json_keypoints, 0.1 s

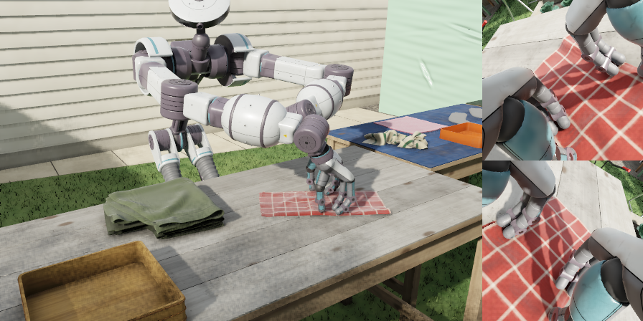R 936 20 825, -4 -16 -99, 27 95 -17, 27, tips 22 34 153, 30 82 155, 6 81 155. L 810 93 824, -12 -10 -99, -73 -67 16, 28, tips 21 -33 153, 30 -82 155, 6 -82 155. Base. Camera 1803 -798 1383, -81 48 -33, 52 86 -2
{"right": {"points": [941.3, 39.4, 943.2, 929.9, -2.2, 828.8, 942.5, 42.6, 821.0], "thumb": [21.6, 34.0, 153.1], "index": [29.8, 81.9, 154.5], "middle": [5.7, 81.2, 154.9]}, "left": {"points": [824.6, 105.8, 943.0, 792.8, 77.2, 828.3, 827.9, 109.4, 820.7], "thumb": [21.3, -33.0, 153.3], "index": [30.0, -81.7, 154.6], "middle": [5.7, -81.6, 154.7]}, "base": [0.0, 0.0, 0.000]}

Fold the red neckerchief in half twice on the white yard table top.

{"right": {"points": [941.7, 39.7, 939.5, 931.1, 0.6, 824.9, 941.5, 37.4, 817.9], "thumb": [21.5, 36.0, 153.1], "index": [29.8, 77.9, 154.5], "middle": [5.7, 76.2, 153.9]}, "left": {"points": [826.4, 105.1, 939.9, 797.1, 79.2, 824.7, 825.6, 105.4, 818.3], "thumb": [21.3, -36.0, 153.3], "index": [30.0, -76.7, 154.6], "middle": [5.7, -76.6, 154.7]}, "base": [-0.1, 0.1, 0.000]}
